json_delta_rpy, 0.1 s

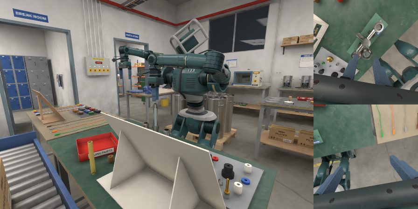R 285 -437 363, 0 0 -100, 0 -100 0, 110. L 392 3 255, 0 -1 -100, -90 -43 0, 35. Base. Camera 984 591 395, -70 -68 -20, -70 72 -2

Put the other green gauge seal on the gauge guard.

{"left": {"position": {"x": 3.3, "y": 9.3, "z": 1.6}, "rotation": {"roll": 0.0, "pitch": 0.0, "yaw": 3.7}, "grip": 0.29}}
